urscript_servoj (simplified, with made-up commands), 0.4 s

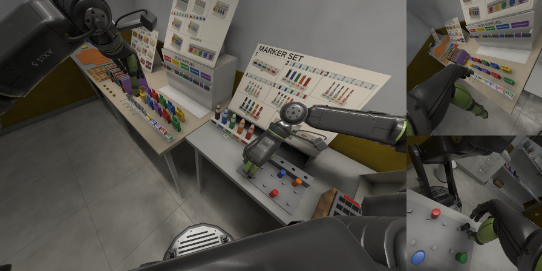R joints 102 78 -113 123 123 -69 -80, 286 -250 71, 0 0 -100, -40 92 0, 29, tips 15 25 124, 24 69 125, 6 69 125, -10 40 66, -21 39 59. L joints 100 28 -70 90 -114 96 -123, 555 98 300, 0 0 -100, -100 0 0, 96, tips 15 12 123, 21 -106 124, 4 -106 125, -13 -107 122, -28 -104 102. Torso joints 377. Base. Camera 99 -18 523, 64 -14 -75, -21 -98 0
right: servoj([1.7757, 1.3678, -1.9723, 2.1452, 2.1445, -1.2030, -1.3931])
right: rq_move(177)
right: set_thumb([0.015, 0.025, 0.124])
right: set_index([0.024, 0.069, 0.125])
right: set_middle([0.006, 0.069, 0.125])
right: set_ring([-0.010, 0.040, 0.066])
right: set_little([-0.021, 0.039, 0.059])
left: servoj([1.7450, 0.4809, -1.2191, 1.5741, -1.9880, 1.6830, -2.1467])
left: rq_move(0)
left: set_thumb([0.015, 0.012, 0.123])
left: set_index([0.021, -0.106, 0.124])
left: set_middle([0.004, -0.106, 0.125])
left: set_ring([-0.013, -0.107, 0.122])
left: set_little([-0.028, -0.104, 0.102])
set_torso([0.377])
set_base([0.000, 0.000, 0.0000])

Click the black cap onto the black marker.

right: servoj([1.7606, 1.3592, -1.9759, 2.1398, 2.1419, -1.1979, -1.4174])
right: rq_move(176)
right: set_middle([0.006, 0.070, 0.125])
right: set_ring([-0.010, 0.040, 0.065])
set_base([0.000, 0.000, -0.0002])
